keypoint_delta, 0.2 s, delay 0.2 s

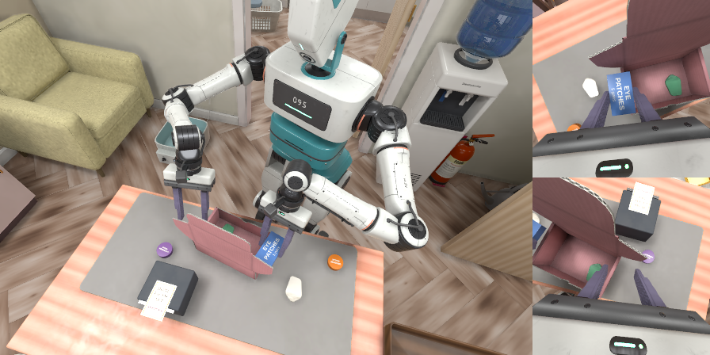R -189 739 397, -4 93 -36, -99 1 13, 62. L 49 752 314, -18 94 -29, -85 0 52, 53. Base. Camera 875, 3 80 60, 100 -4 0

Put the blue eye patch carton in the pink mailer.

R407519494526499521527499474 L446500526517501472524501510 B500500500
